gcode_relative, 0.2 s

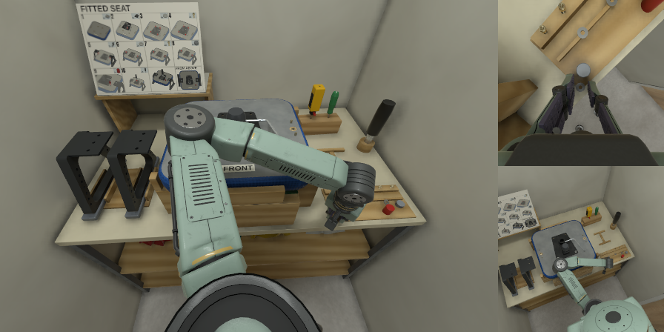R 537 -306 756, 21 -22 -95, -72 -70 0, 23. Base. Head -4 47. Camera 235 -5 1329, 68 -5 -73, -7 -100 0

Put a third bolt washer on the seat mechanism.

G91 G1 X0.2 Y0.1 Z-8.1
